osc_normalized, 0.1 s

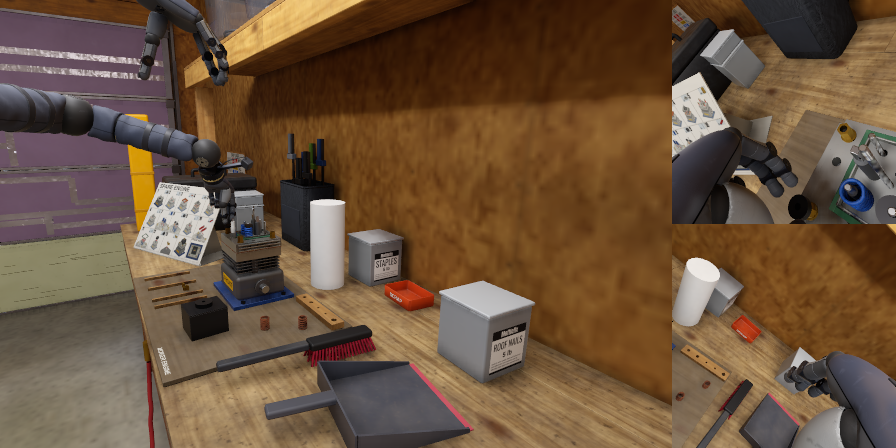R 435 73 573, 0 0 -100, 100 0 0, 96, tips 15 -12 123, 21 106 124, 4 106 125, -13 107 122, -28 104 102. L 609 475 234, 0 1 -100, -52 -85 -1, 28, tips 15 -26 124, 24 -68 126, 6 -68 125, -10 -40 66, -21 -39 59. Base. Camera 290 -642 482, 52 82 -23, 85 -53 1

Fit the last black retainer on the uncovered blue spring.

[0.000, 0.000, 0.000, 0.000, 0.000, 0.000, -1.00, 0.000, 0.000, 0.000, 0.000, 0.000, 0.000, 0.000, 0.000, 0.000, 0.000, 0.000, 0.000, 0.000, 0.000, 0.000, -0.001, -0.001, -0.031, -0.007, 0.002, 0.000, 0.42, 0.000, 0.000, 0.000, 0.000, 0.000, 0.000, 0.000, 0.000, 0.000, 0.000, 0.000, 0.000, 0.000, 0.000, 0.000, 0.000, 0.000, 0.000]
